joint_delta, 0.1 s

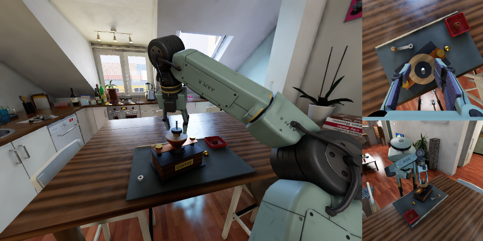R joints 40 124 -52 93 -71 110 64, 655 133 184, 38 2 -92, 5 -100 0, 54. Torso joints 600. Base. Head 13 19. Camera 247 21 352, 92 21 -32, 22 -97 0

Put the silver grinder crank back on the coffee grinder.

R497495517493489507497500 B500500500
